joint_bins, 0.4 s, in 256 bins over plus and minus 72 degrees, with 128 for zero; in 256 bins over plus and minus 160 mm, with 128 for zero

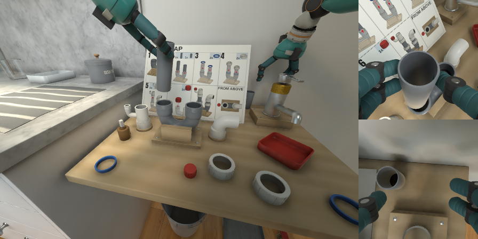R joints 63 78 -51 71 -104 67 -58, 588 -547 148, 39 -16 -91, -38 -92 0, 69, tips 0 -44 146, 12 42 147, -12 42 147. L joints 76 33 -44 94 -105 63 -105, 527 -95 250, 25 -72 -65, -97 -20 -15, 32, tips 0 25 145, 12 -24 146, -12 -25 147. Torso joints 478. Base. Head -18 30. Camera 194 -28 257, 83 -27 -49, -31 -95 0

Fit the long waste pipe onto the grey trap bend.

128 128 128 128 128 128 128 139 128 128 128 128 128 128 128 128 128 119 125 131 123 135 121 128 36 128 128 128 128 128 128 128 128 128 128 128 128 128 128 128
